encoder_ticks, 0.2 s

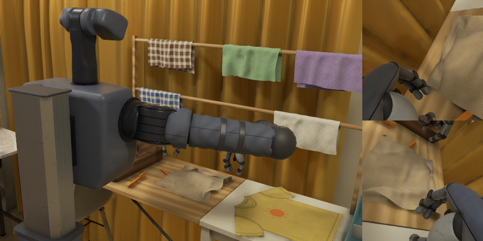R joints 75 67 -87 92 112 -52 -50, 528 -309 112, 0 0 -100, 45 89 0, 32, tips 15 23 124, 24 70 125, 6 70 125, -10 40 66, -21 39 59. L joints 78 26 -92 85 64 -47 26, 606 14 91, 0 0 -100, -75 66 0, 28, tips 15 -25 125, 23 -68 126, 6 -68 126, -10 -40 66, -21 -40 60. Torso joints 702. Base. Camera -715 -689 680, 86 43 -28, 46 -89 4
2903,2814,1057,3099,3318,1453,1481,32,15,23,124,24,70,125,6,70,125,-10,40,66,-21,39,59,2932,2341,997,3016,2776,1512,2344,28,15,-25,125,23,-68,126,6,-68,126,-10,-40,66,-21,-40,60,702,0,0,2048

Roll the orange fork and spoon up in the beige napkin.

2903,2813,1057,3098,3319,1453,1480,32,15,23,124,24,71,125,6,70,125,-10,41,66,-21,39,59,2930,2342,996,3018,2771,1511,2350,28,15,-25,125,23,-68,126,6,-68,126,-10,-40,66,-21,-40,60,702,0,0,2048
